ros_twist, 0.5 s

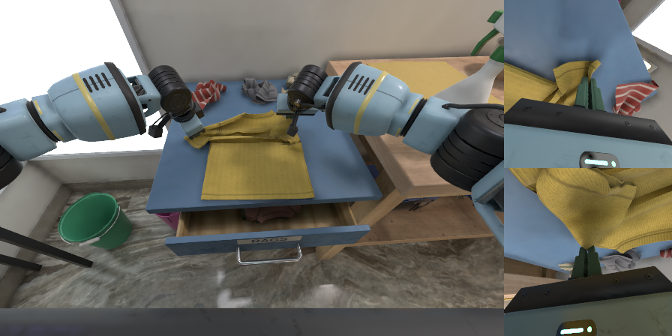R 748 -127 162, 59 0 -81, 2 100 1, 3. L 676 178 153, 40 2 -92, 75 56 34, 3. Base. Head 0 52. Camera 208 0 567, 62 0 -79, 0 -100 0

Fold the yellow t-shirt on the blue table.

right_twist: {linear: {x: -0.033, y: -0.005, z: 0.132}, angular: {x: 0.10, y: 0.04, z: -0.03}}
right_gripper: {position: 0.005}
left_twist: {linear: {x: -0.019, y: -0.004, z: 0.093}, angular: {x: -0.01, y: 0.05, z: 0.01}}
left_gripper: {position: 0.000}
cmd_vel: {linear: {x: 0.000, y: 0.000}, angular: {z: 0.000}}
head: {pan: 0.00, tilt: 0.00}
